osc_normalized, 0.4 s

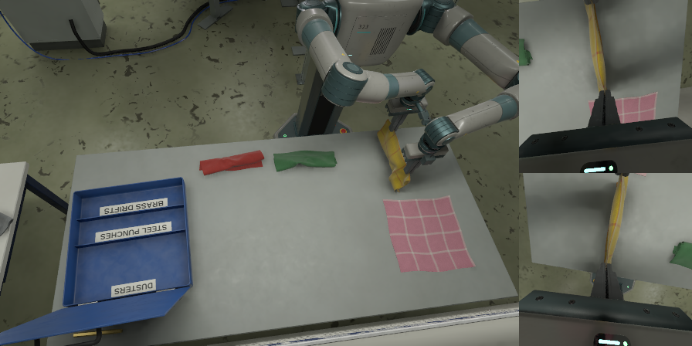R 402 86 1011, -1 8 -100, 1 -100 -8, 2. L 594 86 1012, 0 8 -100, -1 100 8, 2. Base. Camera 1073 -565 2045, -45 8 -89, 11 99 4

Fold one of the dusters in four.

[-0.002, -0.172, -0.121, 0.109, -0.005, 0.000, 1.00, 0.003, -0.168, -0.125, 0.113, -0.001, 0.000, 1.00, 0.000, 0.000, 0.000]
